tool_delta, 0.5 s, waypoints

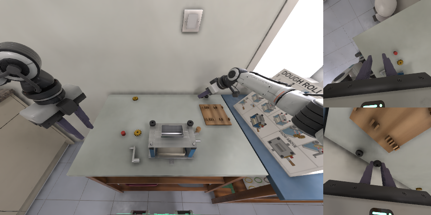R 273 470 572, -29 84 46, -81 4 -59, 26. L -288 350 218, 0 100 0, 31 0 95, 36. Base. Head 0 46. Camera 526, 0 72 70, 100 0 0

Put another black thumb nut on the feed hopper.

R491577390470520437490 L501500500 B500500500 E499500
